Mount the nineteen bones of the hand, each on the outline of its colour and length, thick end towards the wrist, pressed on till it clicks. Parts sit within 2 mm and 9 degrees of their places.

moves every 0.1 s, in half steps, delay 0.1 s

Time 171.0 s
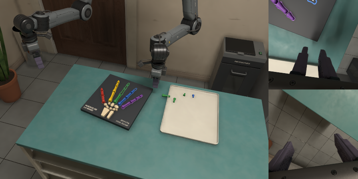C545 R383680475501600500546499411094e432645548 L539709460500600500534500594027e587657529

L596500472498584499500
L596500472498586499500
L596500474500586500500
L595500476500584500500
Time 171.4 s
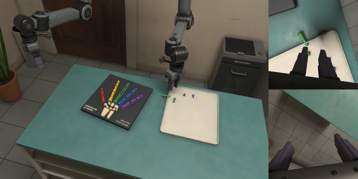C545 R383680475500600500546500411094e432645548 L561709454500600500584500554027e579657540

L593504477498582499500
L586506479499576497500
L570514482499562497500
L552522484500548500500
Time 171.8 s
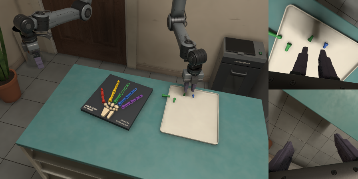C545 R383680475500600500546500411094e432645548 L581710450500600500600500497027e568658540

L529526491500528500500
L512524496500512500500
L504516499
L501508498498502499500
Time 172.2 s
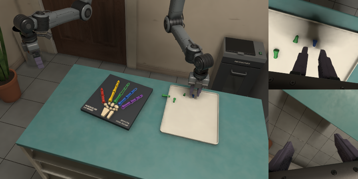C545 R383680475500600500546500411094e432645548 L587715448499600500598501478027e563659536

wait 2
L500500500
hold
L500502500
L500508500
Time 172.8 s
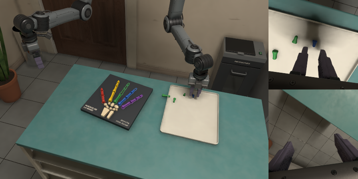C545 R383680475500600500546500411094e432645548 L587716448500600499597500478027e563659536

L500516500500498500500
L499524502
L501526503
L500522500
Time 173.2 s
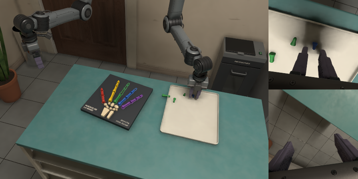C545 R383680475500600500546500411094e432645548 L587720448500600499598500479027e562659535

L500514500
hold
hold
L498500499500500500473
hold
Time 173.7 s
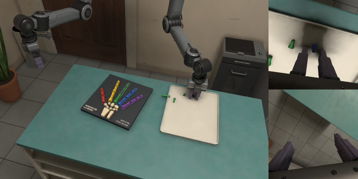C545 R383680475500600500546500411094e432645548 L587722449500600499598500479027e561659535

hold
hold
hold
hold
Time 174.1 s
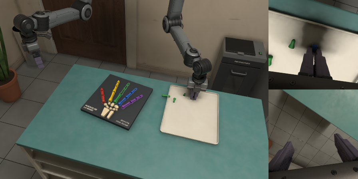C545 R383680475500600500546500411094e432645548 L587722448500600499598500479008e561659535

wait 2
L500492500
L500482500
L500470500
L500460500500498500500
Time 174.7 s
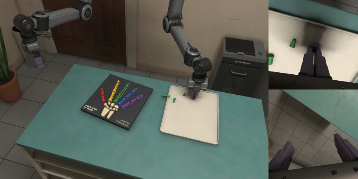C545 R383680475500600500546500411094e432645548 L587721448500600499598500479008e562659535

L492458504502490501500
L479460505502478501500e528498510
L461468508500462500500e535498514
L447480511500446500500e536496519
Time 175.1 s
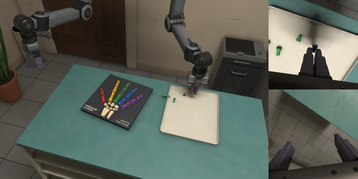C545 R383680475500600500546500411094e432645548 L585711449500600499599500487008e566659537

L433490515500432500500e537494515
L425498516500424500500
L420500517502420501500
L420500517499418502500
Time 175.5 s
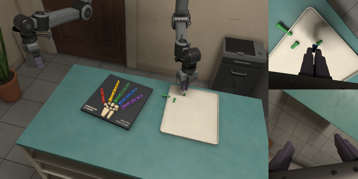C545 R383680475500600500546500411094e432645548 L570709452501600499593499536008e575657541

L419500519499418502500
L419500519499418502500
L420500517499418502500
L420500517502416501500
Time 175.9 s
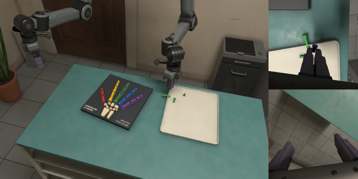C545 R383680475500600500546500411094e432645548 L552709456501600499554500584008e585657536

L418498516502416501500
L418498516499418502500
L419500519499418502500
L419500519500418500500
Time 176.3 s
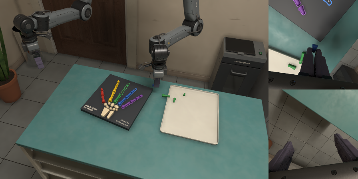C545 R383680475500600500546500411094e432645548 L534709460501600500494500600008e588657523

L423500515500420500500
L429500516501426503500
L442506516501440503500
L456514512500454500500
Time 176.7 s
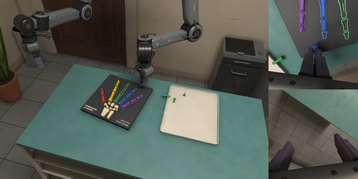C545 R383680475500600500546500411094e432645548 L517709463500600500438500578008e583657511

L473518505500472500500
L487518502500488500500
L497512501500496500500e488506521
L500506500e495504520
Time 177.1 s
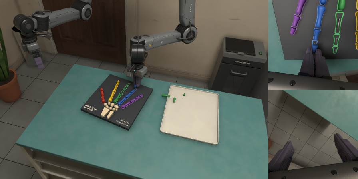C545 R383680475500600500546500411094e432645548 L510712465500600500421500562008e576658510

hold
L500502500
hold
hold
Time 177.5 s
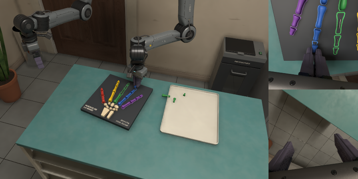C545 R383680475500600500546500411094e432645548 L510713465500600500421500561008e576659513

L500504500
L500510500
L500514500
L501514498
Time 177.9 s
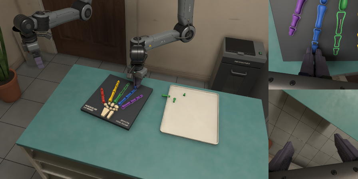C545 R383680475500600500546500411094e432645548 L510715465500600501421500562008e575659514

L500512500
L500510500
L500508500
L500506500
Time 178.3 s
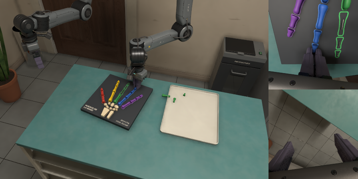C545 R383680475500600500546500411094e432645548 L510717465500600501421500562008e572660517

hold
hold
L502506501
L503510503
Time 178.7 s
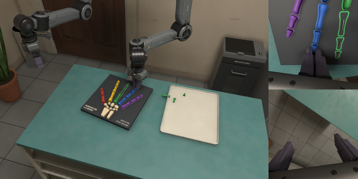C545 R383680475500600500546500411094e432645548 L510718465500600501421500562008e572660518

L505512504
L505516504
hold
hold
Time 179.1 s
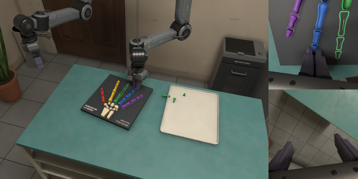C545 R383680475500600500546500411094e432645548 L510718465499600500421499562008e571660520

L503510503
L500502500501500496510
L500502500503500499508
hold
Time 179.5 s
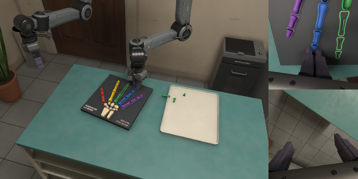C545 R383680475500600500546500411094e432645548 L510718465500600500421500562007e572660518

hold
hold
L498500499
hold
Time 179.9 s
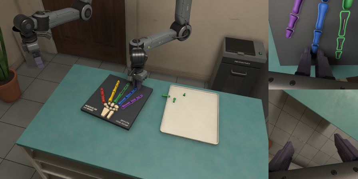C545 R383680475500600500546500411094e432645548 L510719465500600501421499562015e571660519

hold
hold
L500492500498500499500
L500482500
L503472499
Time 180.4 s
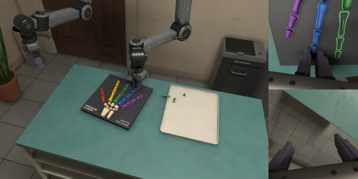C545 R383680475500600500546500411094e432645548 L510718465500600500421500562015e572660517

L503468499500502500507
L512468496500510500500
L526472492500520500500
L548482485500538500500
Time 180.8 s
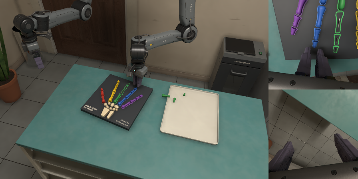C545 R383680475500600500546500411094e432645548 L511711464500600500423500564015e578658511

L569494477500556500500
L586500473500570500500
L595500470500578500500
L597502470500580500500
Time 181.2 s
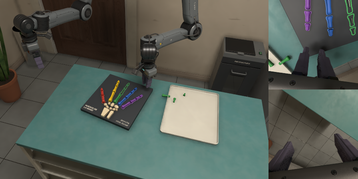C545 R383680475500600500546500411094e432645548 L526709460500600499455500589022e585658518

L591508470500576500500
L574516475501562498500
L555524481499546497500
L534526488498528499500
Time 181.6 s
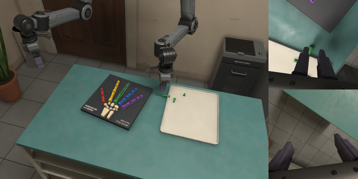C545 R383680475500600500546499411094e432645548 L546710454499600500508500600022e582658531

L514524496500514500500
L503516499
L501508498
L500504500
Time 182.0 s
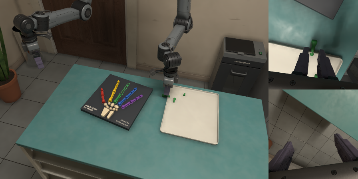C545 R383680475500600500546500411094e432645548 L550715452500600500522500597022e576658534

hold
hold
hold
L496504501
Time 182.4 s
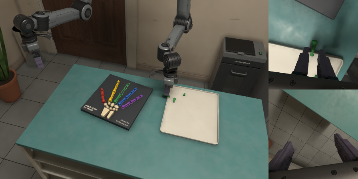C545 R383680475500600500546500411094e432645548 L550716452500600500522500598022e576658534

L491508501
L489512502
L491516501
L496522501
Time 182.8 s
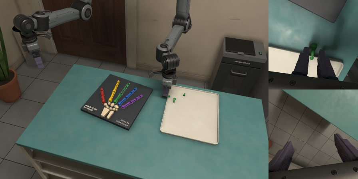C545 R383680475500600500546500411094e432645548 L549718453500600500522500598022e575659534

L497522501
L498516499
L500512500
hold
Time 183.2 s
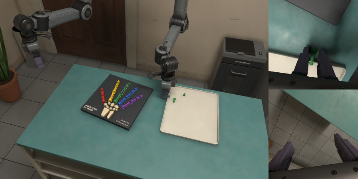C545 R383680475500600500546500411094e432645548 L548722453500600500522500598022e571659535

hold
L501500498500498500477
hold
L500500500
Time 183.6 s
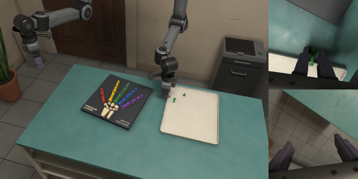C545 R383680475500600500546500411094e432645548 L548723453500600500521500598022e570659536

hold
hold
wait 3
L500498500
L500496500
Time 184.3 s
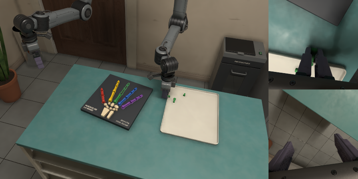C545 R383680475500600500546500411094e432645548 L548723453500600500521500598014e570659536

L500492500
L500490500
L500490500
L500490500
